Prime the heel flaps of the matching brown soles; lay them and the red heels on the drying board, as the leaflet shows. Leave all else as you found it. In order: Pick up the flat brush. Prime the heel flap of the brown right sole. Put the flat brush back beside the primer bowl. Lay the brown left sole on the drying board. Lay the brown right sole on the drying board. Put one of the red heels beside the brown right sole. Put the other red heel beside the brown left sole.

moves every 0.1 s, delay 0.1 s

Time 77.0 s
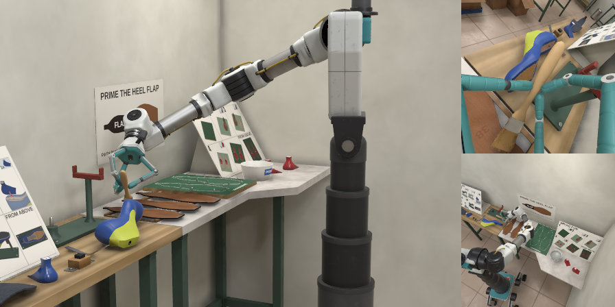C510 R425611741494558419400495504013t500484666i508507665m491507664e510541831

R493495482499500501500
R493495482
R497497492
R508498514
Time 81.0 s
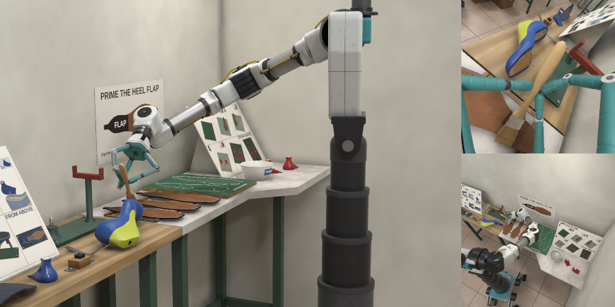C510 R423609752482557420402494518013t500484666i508507665m491507665e516540842

R481504455
R487509466
R495506485
R506501510
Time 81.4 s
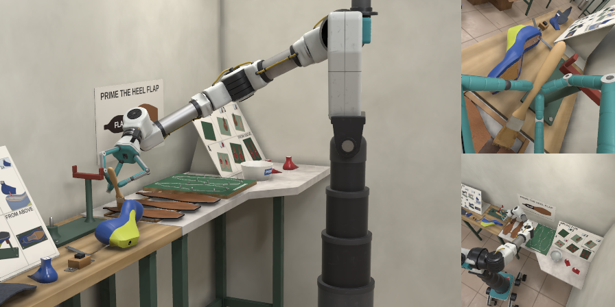C510 R418609740483557420402495517013t500484666i508507665m491507664e510541831

R515499530
R520499542
R520498541
R508492515
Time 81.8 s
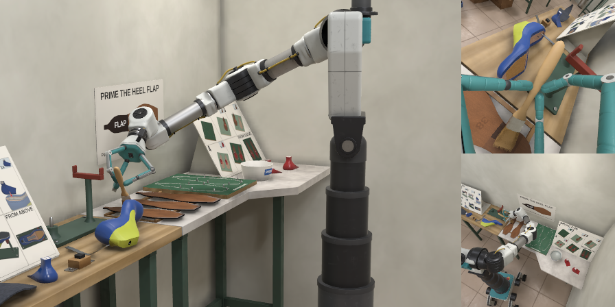C510 R422610749482557420402494518012t500484666i508507665m492507664e514541837

R495487485
R484493460
R482504455
R487509466
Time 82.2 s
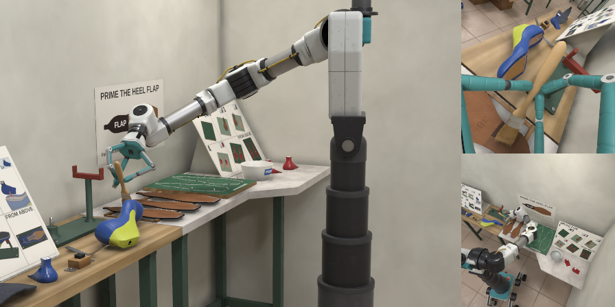C510 R421607747482557420402494518012t500484666i508507665m491507665e513539838

R495505485
R506501510
R514499530
R520500542
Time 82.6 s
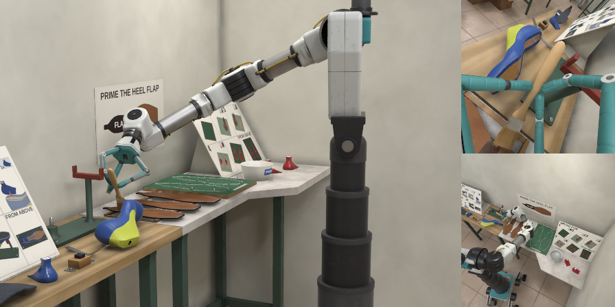C510 R418610741482557420402494518012t500484666i508507665m492507664e510541831

R519498541
R509492515
R495487485
R484493460
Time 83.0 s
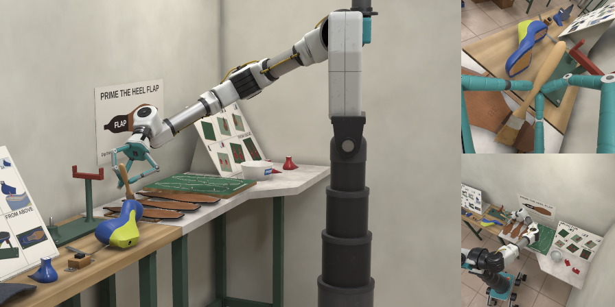C510 R423609752482557420402494518012t500484666i508507665m491507664e516540842

R481504455
R487509466
hold
hold
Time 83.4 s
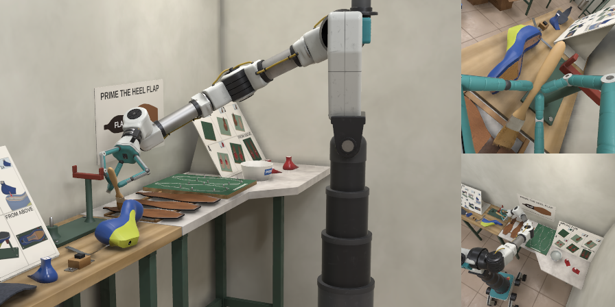C510 R417610739483557420402495517012t500484666i508507665m492507664e510541831

hold
hold
hold
R508499514
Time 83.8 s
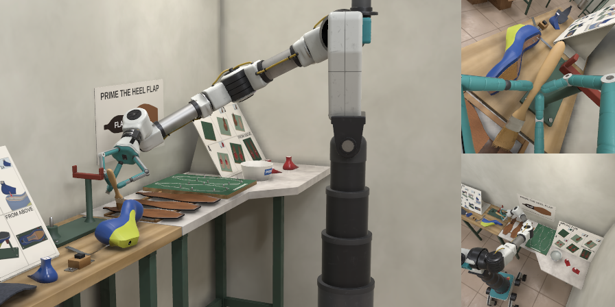C510 R417610739482557420402494518012t500484666i508507665m492507664e510541830

R515499529500501500500
R520499543
R520498541
R508492515
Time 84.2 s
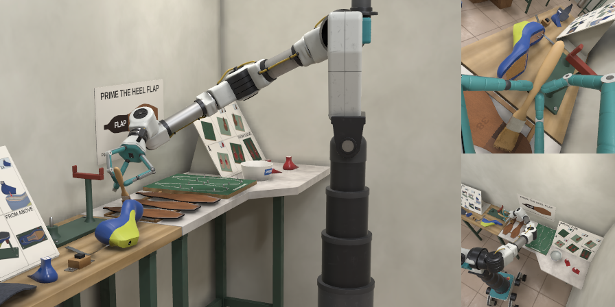C510 R422610749481557420402494519012t500484666i508507665m492508664e514541838

R495487484
R484493460
R481504455
R487509467
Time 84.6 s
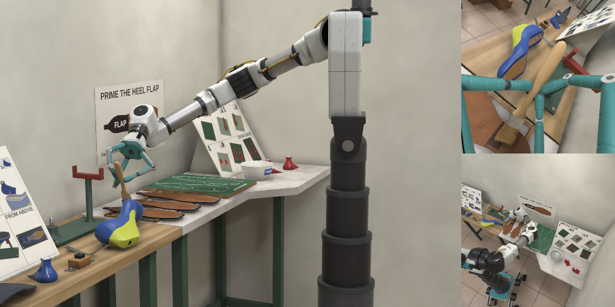C510 R420608745482557420402494518012t500484666i508507665m491507664e513539839

R495505485
R506501511
R515499529
R520499542
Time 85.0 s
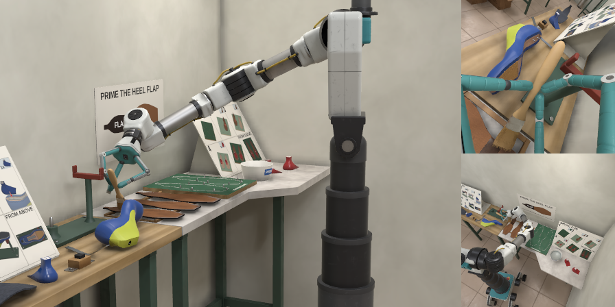C510 R418610741482557420402494518012t500484666i508507665m492507664e510541831

R520498540
R508492515
R495488485
R484493461
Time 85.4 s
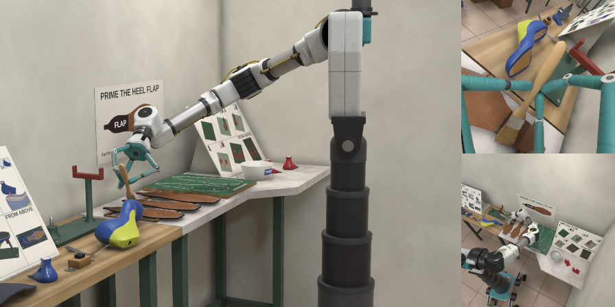C510 R423609752481557420402494519012t500484666i508507665m492507664e517540843

R481504455
R487508467
R495505485
R506501510
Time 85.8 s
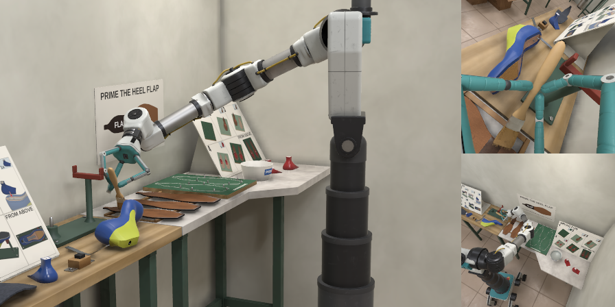C510 R418609740482557420402495518012t500484666i508507665m492507664e510541831

R515499529
R520499542
R519498540
R505492515499500500500
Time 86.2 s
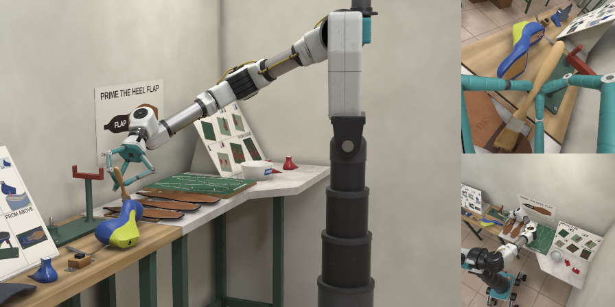C510 R422610749481557420402494519012t500484666i508507665m492507664e514540838

R488486487498501500500
R476486479496503501500
R473493487495506501500
R475500499494507502500
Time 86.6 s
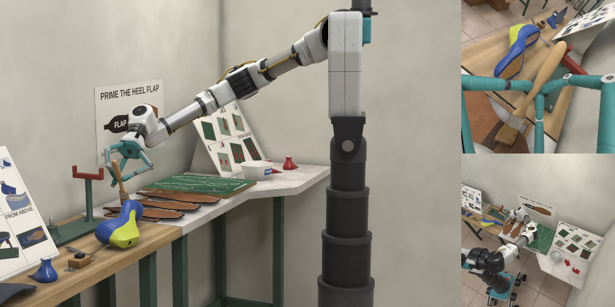C510 R418606748480555419402494521012t500484666i508507665m492507664e514540838

R478502502494507502500
R481502495495505502500
R486502489
R492500488
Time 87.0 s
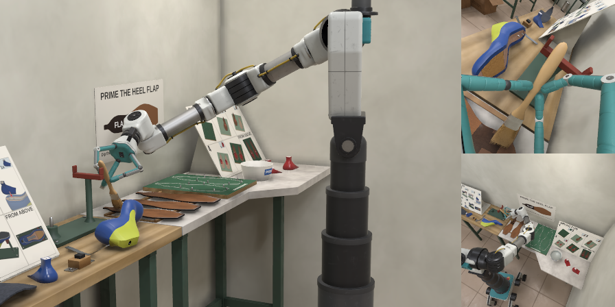C510 R410607747473549417404495528012t500484666i508507665m492507664e513544832

R497499495
R506499512
R514499529
R520500541
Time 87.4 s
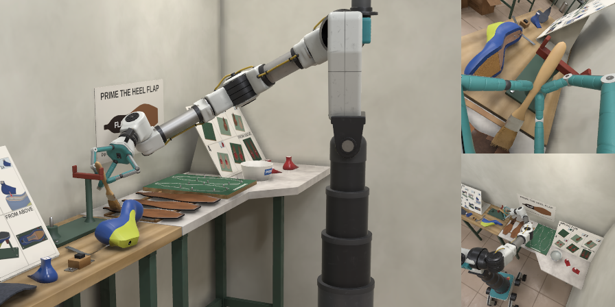C510 R409607747472549417404494528012t500484666i508507665m492507664e512545830

R520498540
R509493515
R495488485
R484493461
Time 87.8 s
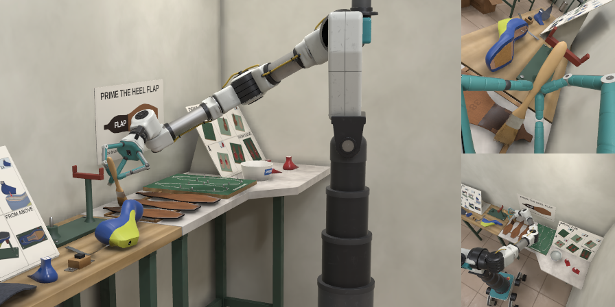C510 R414606758472548417404494529012t500484666i508507665m491507664e518544841

R482504455
R487508466
R495505485
R505500510
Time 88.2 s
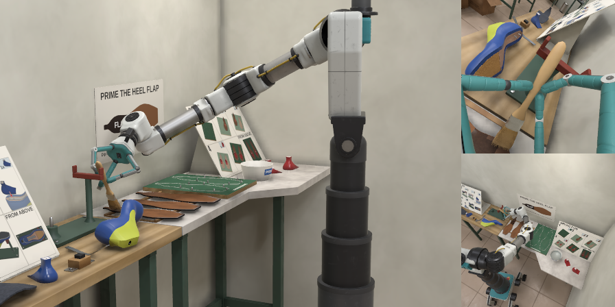C510 R408607745473548417404494528012t500484666i508507665m492507664e512545830

R514499530
R520500543
R520498541
R509493515
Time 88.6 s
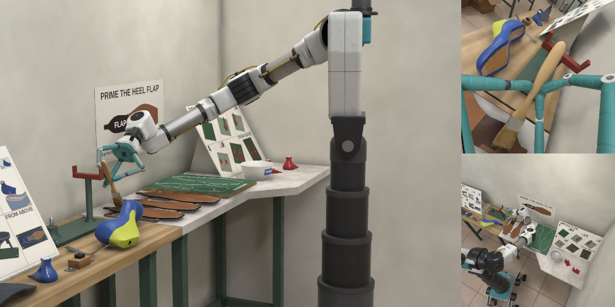C510 R412607755472549417404494529012t500484666i508507665m492507664e515545836

R495488485
R485493460
R482504455
R487508466
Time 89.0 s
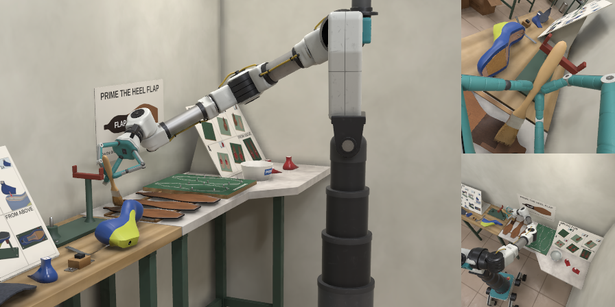C510 R411605751473548417404494528012t500484666i508507665m492507664e515544837

R495505485
R505500510
R514499530
R520500543
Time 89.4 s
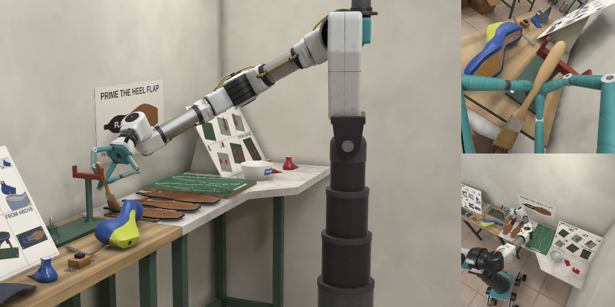C510 R409607747473549417404494528012t500484666i508507665m492507664e512545829

R520498541
R509493515
R495488485
R484493460
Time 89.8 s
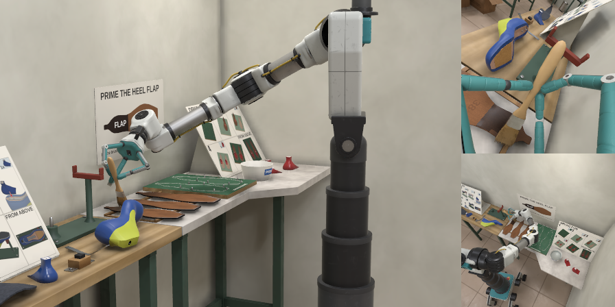C510 R414606758472548417404494529012t500484666i508507665m492507664e518544841

R482504455
R488508466
R494505483
hold
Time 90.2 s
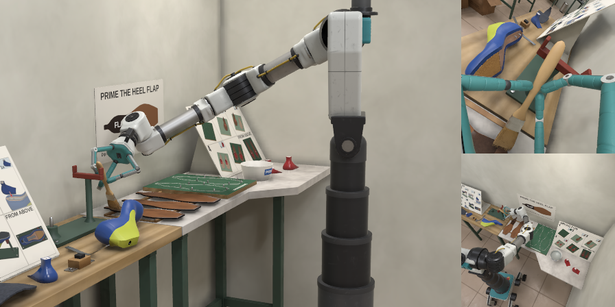C510 R408607745473549417404494528012t500484666i508507665m492507664e512545830

hold
hold
hold
R508499515500501500500
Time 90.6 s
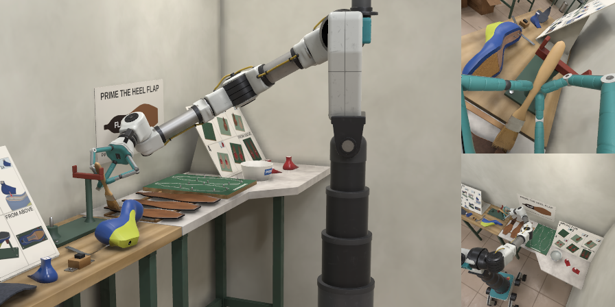C510 R408607745473548417404494528012t500484666i508507665m492507664e511545829

R515498531
R521498544
R521497541
R509493515
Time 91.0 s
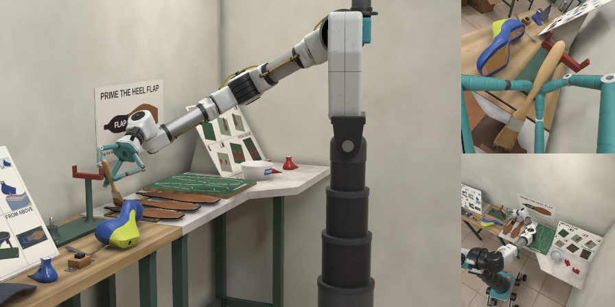C510 R412607755471549417405494530012t500484666i508507665m492507664e515544837

R496488485
R484493460500500500500
R482504454
R486508467
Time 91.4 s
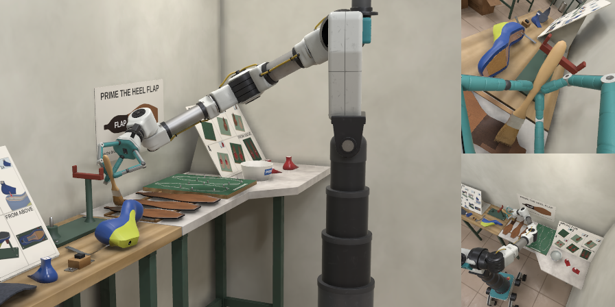C510 R411605752472548417405495529012t500484666i508507665m492507664e515543838

R494505485
R505500510
R515499529
R521499542
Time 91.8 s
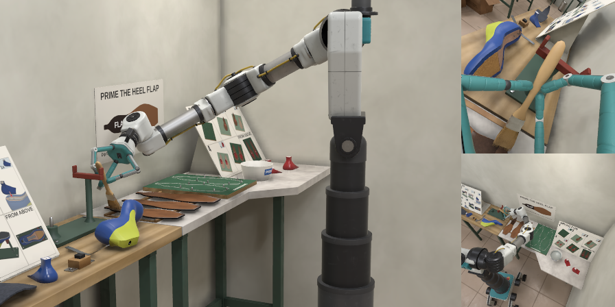C510 R409607747471549417405494530012t500484666i508507665m492507664e512545831

R521498541
R509493515
R495489485
R484493460
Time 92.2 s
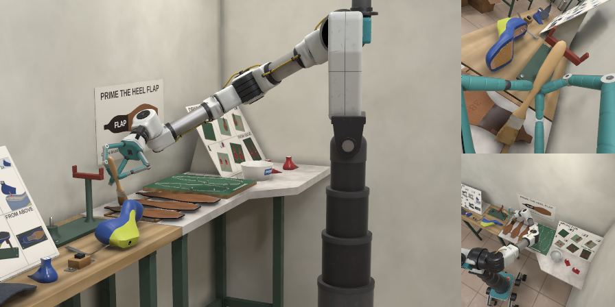C510 R414606759471548417405494530012t500484666i508507665m492507664e518544842

R481504455
R486508467
R494504485500500500500
R506500510
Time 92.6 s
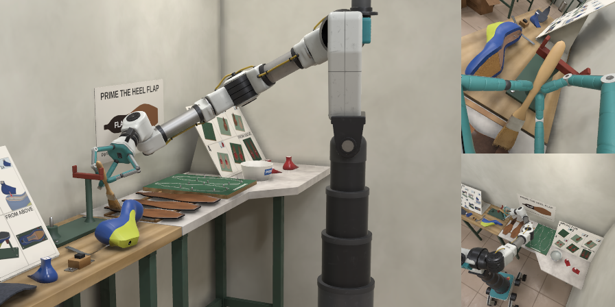C510 R408607746472549417405495529012t500484666i508507665m492507664e512545831

R515499529
R521499542
R520498541
R509493515
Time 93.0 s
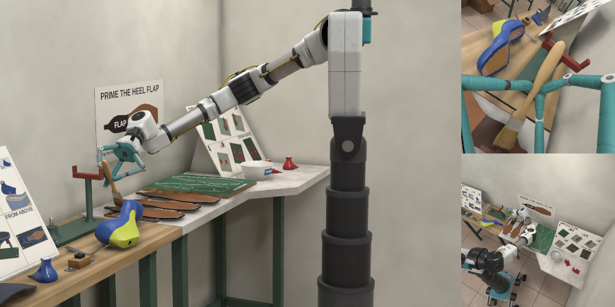C510 R412607755471549417405494530012t500484666i508507665m492507664e515544837

R495489485
R484493460
R481504455
R486508467
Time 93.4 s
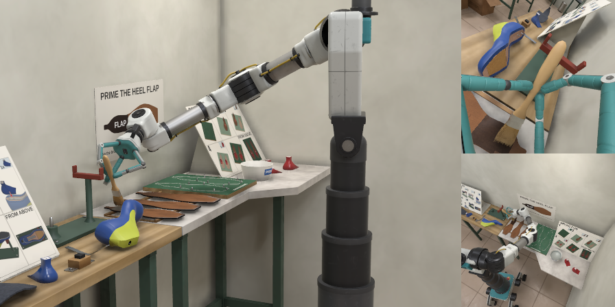C510 R411605752472548417405495529012t500484666i508507665m492507664e515543838

R495505485
R506500510
R515498529
R520499542
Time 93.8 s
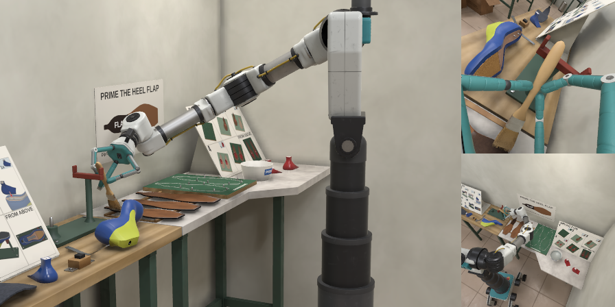C510 R409607747472548417405495529012t500484666i508507665m492507664e512545830

R520498540
R509493515
R495488485
R484493461
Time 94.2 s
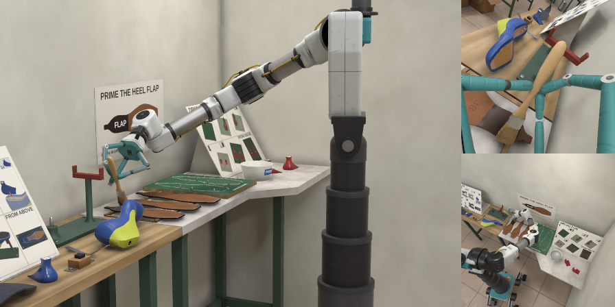C510 R414606759471548417405495530012t500484666i508507665m492507664e518544841

R481504455
R487508467
R495505485
R506501510
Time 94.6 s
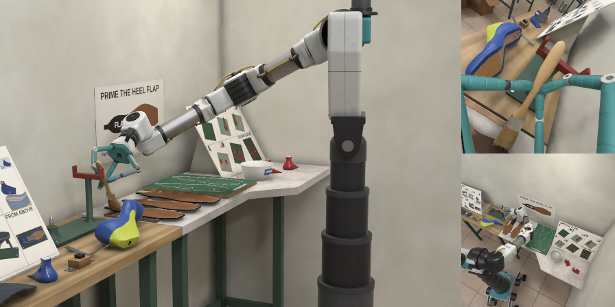C510 R408607746472548417404495529012t500484666i508507665m492507664e512545830

R515499529
R520499542
R519498540
R505492514500501500500
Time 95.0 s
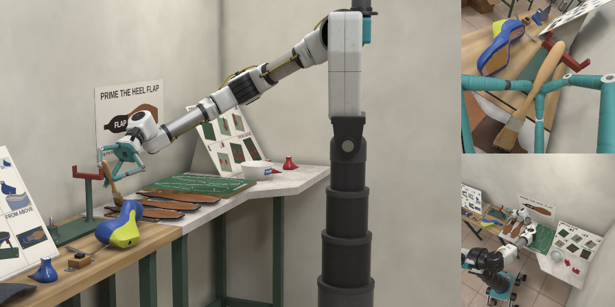C510 R412607755471549417405494530012t500484666i508507665m492507664e515544837

R488488486500502500500
R474489476500504500500
R470498485500506500500
R470504496500507500500
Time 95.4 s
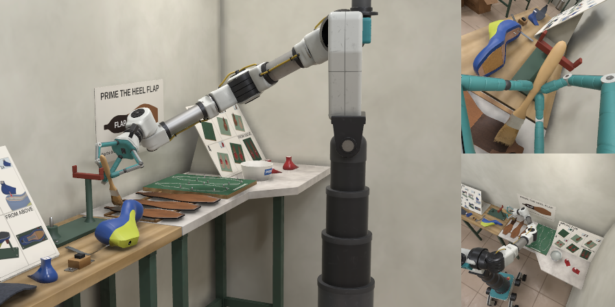C510 R408605754469548418406495532012t500484666i508507665m492507664e515543837

R474506499500506500500
R480505496500505500500
R487503493
R494501494
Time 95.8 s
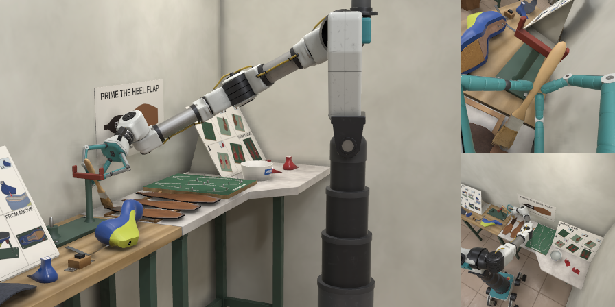C510 R399607753464548420408495538012t500484666i508507665m492507664e511545828

R499500499501501501500
R508499516
R515498530
R513493524
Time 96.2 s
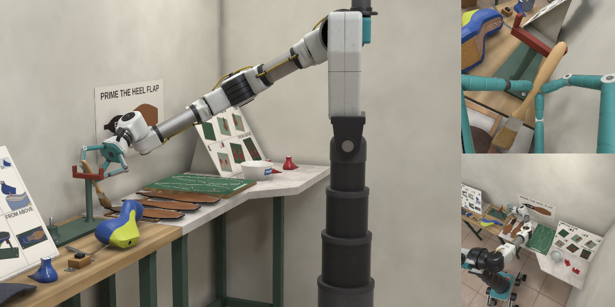C510 R399607755463549421408494540012t500484666i508507665m492507664e510545827

R504488504
R494494481
R489503471
R492508476
